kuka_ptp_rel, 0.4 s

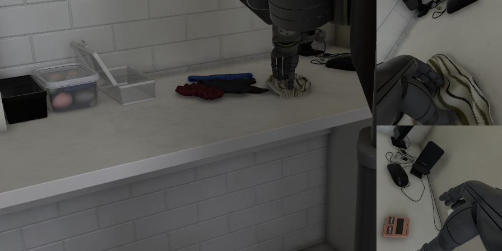R joints 126 6 -113 82 -88 67 -104, 569 51 250, 0 0 -100, 100 0 0, 81, tips 13 -10 103, 18 89 104, 3 90 105, -11 90 102, -24 88 86. L joints -63 133 32 100 54 -37 89, 576 310 13, 0 0 -100, -98 -21 0, 39, tips 12 -12 105, 17 -64 106, 3 -63 105, -10 -63 102, -23 -64 92. Torso joints 581. Camera -746 91 374, 88 34 -33, 33 -94 -6

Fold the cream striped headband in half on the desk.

L: GRIP(27.1)
L: SET_thumb({thumb_x 0.7, thumb_y -3.8, thumb_z 0.1})
L: SET_index({index_x 0.0, index_y 6.2, index_z 0.0})
L: SET_middle({middle_x 0.0, middle_y 5.1, middle_z 0.0})
L: SET_ring({ring_x 0.0, ring_y 6.0, ring_z 0.0})
L: SET_little({little_x -0.1, little_y 5.6, little_z 0.0})
